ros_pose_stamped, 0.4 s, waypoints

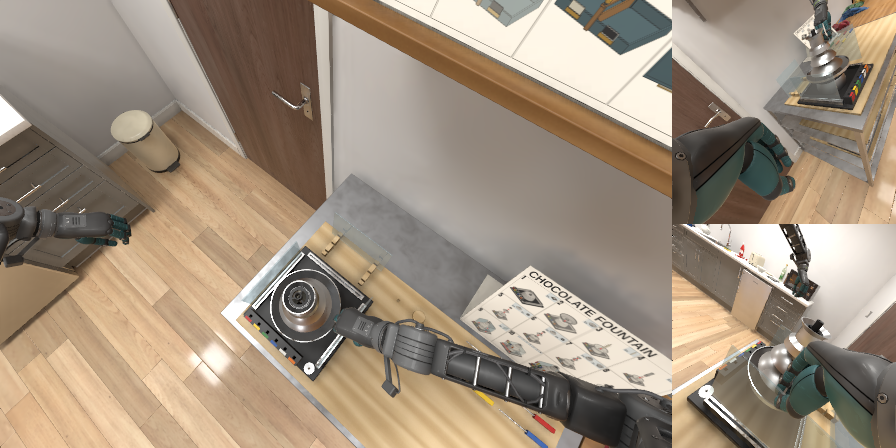R 231 -24 223, -3 14 -99, 50 86 10, 0, tips 15 39 124, 21 54 125, 4 52 125, -12 49 122. L 457 581 261, -1 0 -100, -34 94 1, 14, tips 15 -32 124, 21 -61 125, 4 -61 125, -13 -61 122. Base. Head 0 68. Camera 217 0 984, 37 0 -93, 0 -100 0
right_pose: {position: {x: 0.2305, y: -0.0237, z: 0.2230}, orientation: {x: -0.257, y: -0.964, z: -0.063, w: 0.034}}
right_gripper: {position: 0.0000}
right_thumb: {thumb_x: 0.0154, thumb_y: 0.0393, thumb_z: 0.1238}
right_index: {index_x: 0.0211, index_y: 0.0543, index_z: 0.1252}
right_middle: {middle_x: 0.0037, middle_y: 0.0523, middle_z: 0.1249}
right_ring: {ring_x: -0.0122, ring_y: 0.0491, ring_z: 0.1215}
left_pose: {position: {x: 0.4574, y: 0.5812, z: 0.2614}, orientation: {x: 0.175, y: -0.985, z: -0.003, w: 0.003}}
left_gripper: {position: 0.0138}
left_thumb: {thumb_x: 0.0149, thumb_y: -0.0323, thumb_z: 0.1242}
left_index: {index_x: 0.0212, index_y: -0.0614, index_z: 0.1252}
left_middle: {middle_x: 0.0038, middle_y: -0.0609, middle_z: 0.1252}
left_ring: {ring_x: -0.0129, ring_y: -0.0611, ring_z: 0.1217}
base: {forward: 0.0000, left: 0.0000, turn_left: 0.000}
head: {pan: -0.002, tilt: 1.190}

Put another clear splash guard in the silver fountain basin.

right_pose: {position: {x: 0.2286, y: -0.0240, z: 0.2169}, orientation: {x: -0.257, y: -0.964, z: -0.063, w: 0.034}}
right_thumb: {thumb_x: 0.0161, thumb_y: 0.0543, thumb_z: 0.1178}
right_index: {index_x: 0.0200, index_y: 0.0452, index_z: 0.1215}
right_middle: {middle_x: 0.0038, middle_y: 0.0503, middle_z: 0.1242}
right_ring: {ring_x: -0.0117, ring_y: 0.0476, ring_z: 0.1203}
left_pose: {position: {x: 0.4576, y: 0.5814, z: 0.2617}, orientation: {x: 0.168, y: -0.986, z: -0.001, w: 0.004}}
left_gripper: {position: 0.0141}
left_thumb: {thumb_x: 0.0149, thumb_y: -0.0321, thumb_z: 0.1242}
left_index: {index_x: 0.0213, index_y: -0.0612, index_z: 0.1252}
left_ring: {ring_x: -0.0128, ring_y: -0.0612, ring_z: 0.1216}
base: {forward: -0.0002, left: -0.0003, turn_left: 0.000}
head: {pan: -0.005, tilt: 1.190}
